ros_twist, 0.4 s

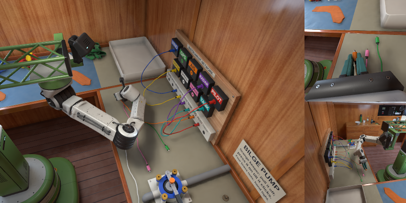R 636 189 876, -22 71 -67, 95 30 0, 14. Base. Camera 453 -827 1865, 28 64 -71, 94 -34 5

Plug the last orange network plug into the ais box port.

twist: {linear: {x: 0.097, y: -0.079, z: 0.157}, angular: {x: 0.01, y: -0.01, z: -0.72}}
gripper: {position: 0.000}
cmd_vel: {linear: {x: 0.000, y: 0.000}, angular: {z: 0.000}}
